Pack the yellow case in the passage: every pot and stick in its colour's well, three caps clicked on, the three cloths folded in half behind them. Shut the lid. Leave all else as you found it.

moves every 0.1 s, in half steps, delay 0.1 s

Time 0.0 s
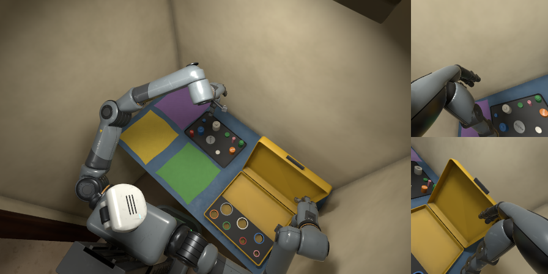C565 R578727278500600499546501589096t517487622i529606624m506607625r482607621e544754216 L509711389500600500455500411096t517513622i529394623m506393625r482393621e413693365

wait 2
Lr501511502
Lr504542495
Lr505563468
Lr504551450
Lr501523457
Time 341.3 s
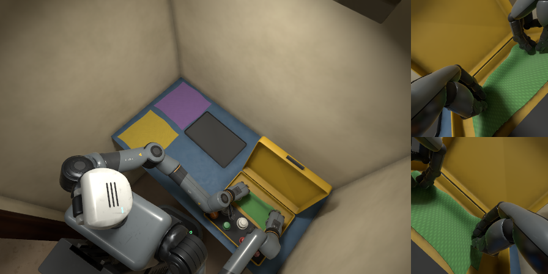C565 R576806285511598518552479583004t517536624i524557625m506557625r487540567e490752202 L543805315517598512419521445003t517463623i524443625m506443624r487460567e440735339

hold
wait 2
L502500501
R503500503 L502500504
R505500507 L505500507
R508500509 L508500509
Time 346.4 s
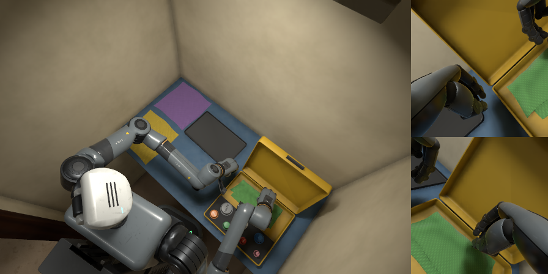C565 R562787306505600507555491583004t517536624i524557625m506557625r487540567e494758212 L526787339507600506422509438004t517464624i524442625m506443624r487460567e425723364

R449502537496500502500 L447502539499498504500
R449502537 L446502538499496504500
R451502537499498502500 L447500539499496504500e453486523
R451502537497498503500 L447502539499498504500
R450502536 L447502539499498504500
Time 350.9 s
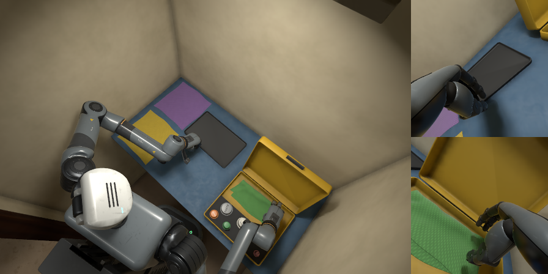C565 R574798289513598517561479576054t517511624i527582625m506582625r487540567e493747197 L482788371497600504426500432004t517464624i524442625m506443624r487460567e382713377

R508536491
R501528498
R500518500
R500508500
hold
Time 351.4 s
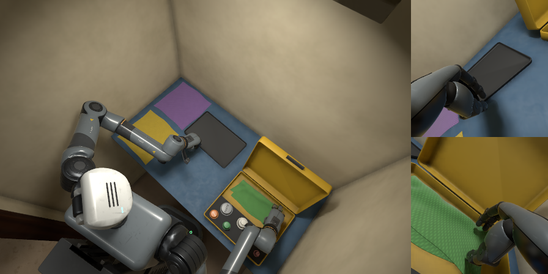C565 R576804288513598517562479576054t517511624i527582625m506582625r487540567e493748198 L482788371497600504426500432004t517464624i524442625m506443624r487460567e382713377

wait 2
R499502502
R500506500
R500508500
R500506500
R500506500
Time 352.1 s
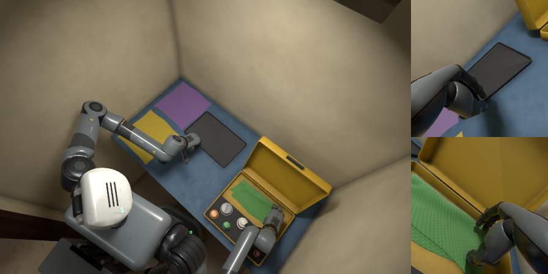C565 R576805288513598517562479576054t517511624i527582625m506582625r487540567e493749199 L482788371497600504426500432004t517464624i524442625m506443624r487460567e382713377

R498506499
hold
hold
R500502500
Rt500499500
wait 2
R501502498
R504502495
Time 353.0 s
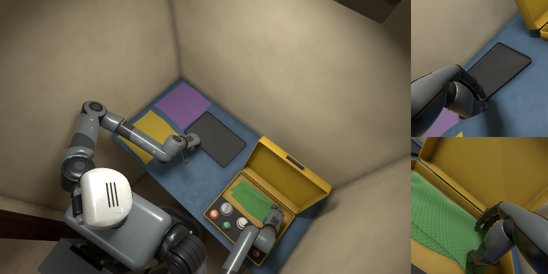C565 R576806288513598516561479576054t517511624i527582625m506582625r487540567e493749199 L482788371497600504426500432004t517464624i524442625m506443624r487460567e382713377

R507502495
R508502494t499499500
R508502494
R508502494t498499500
R508502494
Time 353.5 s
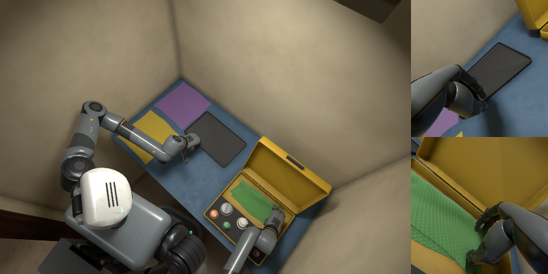C565 R577806286513598516562479576054t518511624i527582625m506582625r487540567e495748198 L482788371497600504426500432004t517464624i524442625m506443624r487460567e382713377

R508502494
R510502495
R510502495t498498500
R509502492
R509502492t497498500
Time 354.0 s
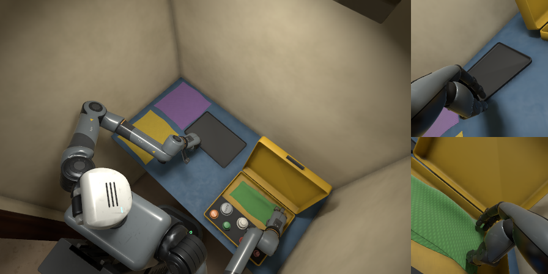C565 R579806285513598516562479576055t517511624i527582625m506582625r487540567e496747198 L482788371497600504426500432004t517464624i524442625m506443624r487460567e382713377

R508502494
R507502495
Rt498499500
hold
Rt499499500
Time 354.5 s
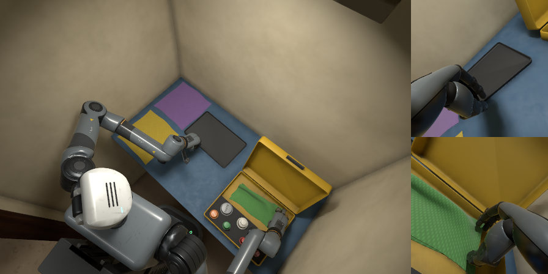C565 R580806284513598516562479576055t516511624i527582625m506582625r487540567e497746197 L482788371497600504426500432004t517464624i524442625m506443624r487460567e382713377

hold
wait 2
R502498501t500504500i500495500m500496500
R502490501m500495500
R500480503t501505500
R497470503t501504500
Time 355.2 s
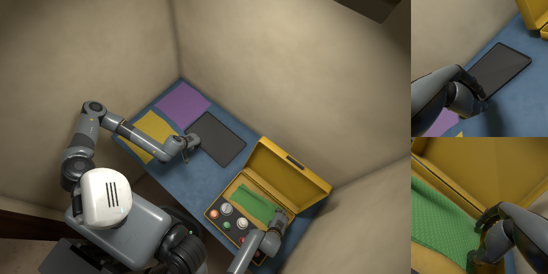C565 R580805284513598516562479576048t516514624i526578625m506579625r487540567e497746197 L482788371497600504426500432004t517464624i524442625m506443624r487460567e382713377

R493462508t501510499i500495500m500496499r500500498
R489458512t500501500i500499500m500499500r500499500
R480464523496502502500i500501500m500501500r500500501
R469476532493502505500r500500501
R464486538492502506500t500498500
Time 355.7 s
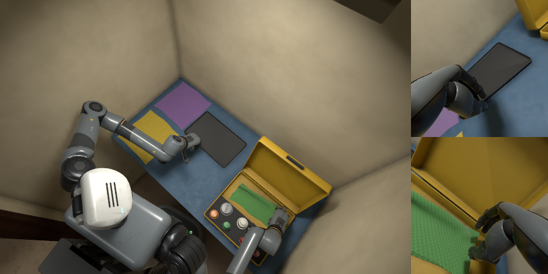C565 R578797287513598515562480576041t517518624i526576625m506576624r487540566e496746196 L482788371497600504426500432004t517464624i524442625m506443624r487460567e382713377

R461494538491500508500
R461500538492500509500
R460498539493500508500
R460498539492502506500
R460500539492502506500
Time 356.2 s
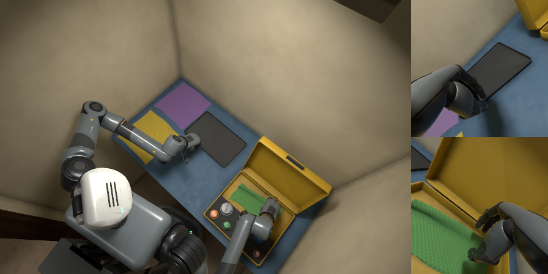C565 R567795298506600507564491576045t517516624i526577625m506578624r487540567e497752204 L482788371497600504426500432004t517464624i524442625m506443624r487460567e382713377

R460500539492500506500
R461500538492500506500
R461500538492500509500
R461500538492502509500
R461500538491502508500
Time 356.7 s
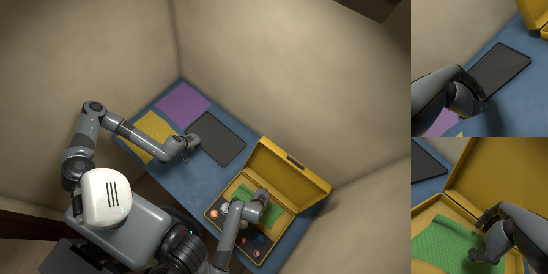C565 R556795308500600500565501576045t517516624i526577625m506578624r487540567e499757212 L482788371497600504426500432004t517464624i524442625m506443624r487460567e382713377

R461500538491500508500
R463506536492500506500
R467512535
R473518527
R481518518
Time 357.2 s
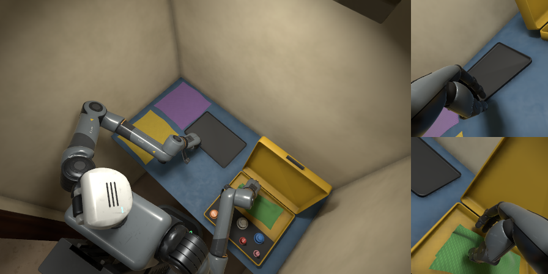C565 R547796317495600493566508575045t517516624i526577625m506578624r487540567e500760219 L482788371497600504426500432004t517464624i524442625m506443624r487460567e382713377

R486516509
R492512506
hold
hold
hold
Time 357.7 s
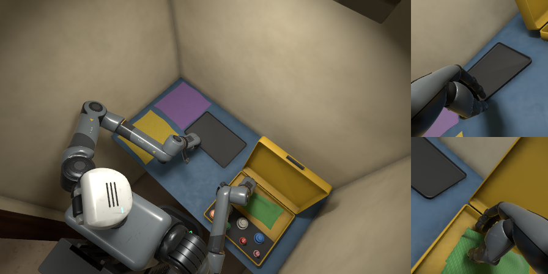C565 R544799320495600494566508575045t517516624i526577625m506578624r487540567e499761221 L482788371497600504426500432004t517464624i524442625m506443624r487460567e382713377

R500504500
R500510500
R499514502
R499514502
R500514503
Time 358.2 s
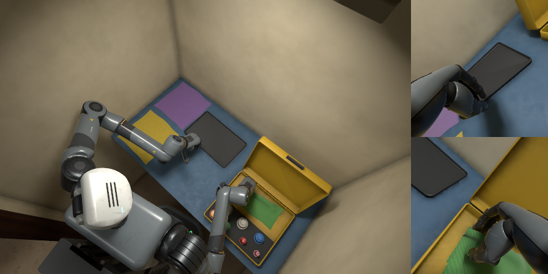C565 R543802320495600493566508575045t517516624i526577625m506578624r487540567e498761221 L482788371497600504426500432004t517464624i524442625m506443624r487460567e382713377

R500516500
R498514499
R495512496
R492508493
R491506489
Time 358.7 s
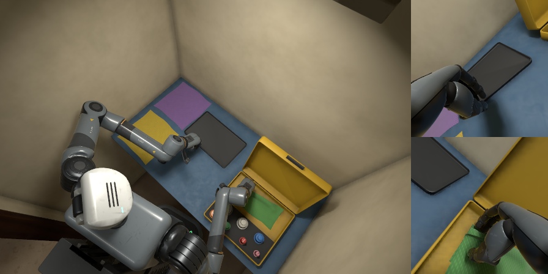C565 R543805319495600493566508575045t517516624i526577625m506578624r487540567e497761220 L482788371497600504426500432004t517464624i524442625m506443624r487460567e382713377

R489502491
R491502492
hold
hold
R500500500
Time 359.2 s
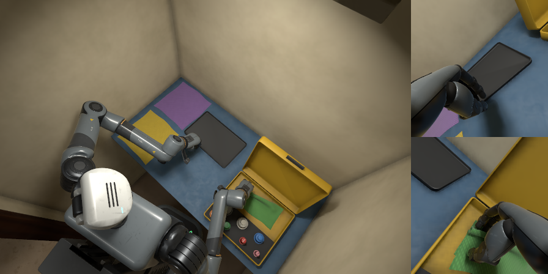C565 R541806318495600494566508575045t517516624i526577625m506578624r487540567e495761219 L482788371497600504426500432004t517464624i524442625m506443624r487460567e382713377

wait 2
R500502500
R500504500
R500506500
R500506500
R500506500
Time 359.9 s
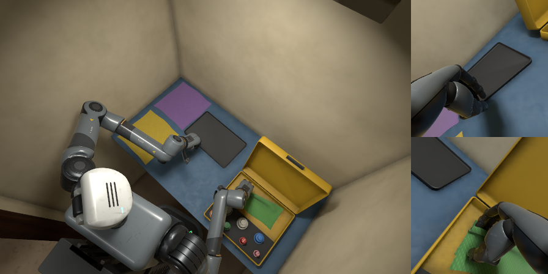C565 R541807317495600494566508575045t517516624i526577625m506578624r487540567e495761219 L482788371497600504426500432004t517464624i524442625m506443624r487460567e382713377

R500506500
hold
R498502499499500502500
Ri500501500
R500502500
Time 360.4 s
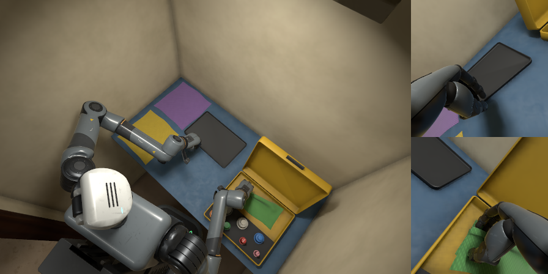C565 R541808317495600493566508575045t517516624i526577625m506578624r487540567e495761219 L482788371497600504426500432004t517464624i524442625m506443624r487460567e382713377

hold
hold
R503502503
R505502504
R508502507
R508502509i500502501
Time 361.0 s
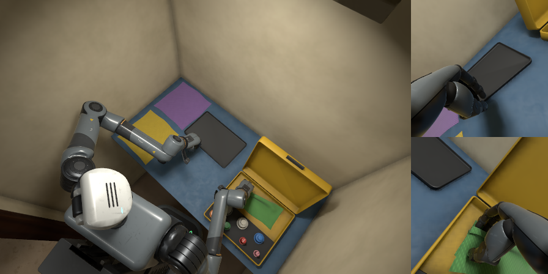C565 R542808318495600493565509575044t517516624i526576624m506577624r487540567e496761219 L482788371497600504426500432004t517464624i524442625m506443624r487460567e382713377

R508502509
R509502511i500504501
R511502509i501506501m500500501
R511502509
R511502509i501507500
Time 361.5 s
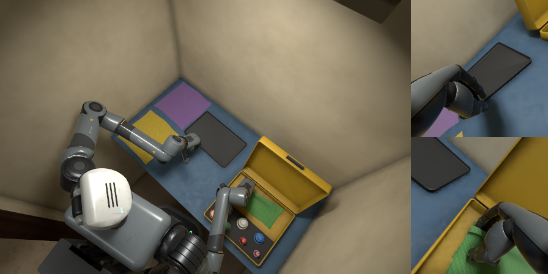C565 R544808320494600493565509575043t517516624i526574625m506577625r487540567e497762222 L482788371497600504426500432004t517464624i524442625m506443624r487460567e382713377

R511502509i501507500m500501500
R511502509i501508500
R509502511
R508502509
R509504508m500503500
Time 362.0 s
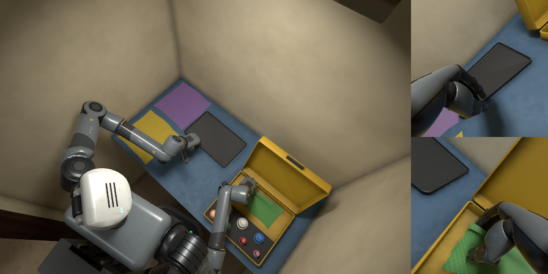C565 R546808322495600493566509575044t517516624i526579625m506574624r487540567e499762224 L482788371497600504426500432004t517464624i524442625m506443624r487460567e382713377

R509504508m500505500
Ri500502500m500507500
Rm500509501
R506504505i500501500m500511501
R506502505i500500501m500512501
R506498505m500513501
R505490504i500499500m500514501
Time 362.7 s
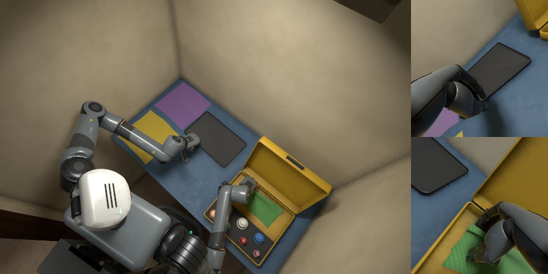C565 R546807323495600494566508575043t517516624i527580625m506572623r487540567e499762224 L482787370497600504426500432004t517464624i524442625m506443624r487460567e382713377

R503478503i500498500m500514502
R502468501
R499462502i500498500m500509501
R494460500m500505500
R485462502501498498500m500494499
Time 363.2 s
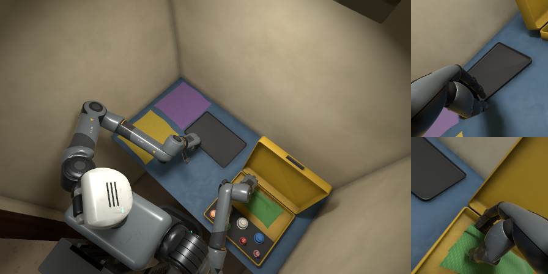C565 R545799323495600493566509575050t517516624i526578625m506587625r487540567e500762225 L482788371497600503427500432004t517464624i524442625m506443624r487460567e382713377

R479464506m500491499
R475470510501496498500
R473474516504494498500m500496500
R469478518504492498500
R467482516503494497500
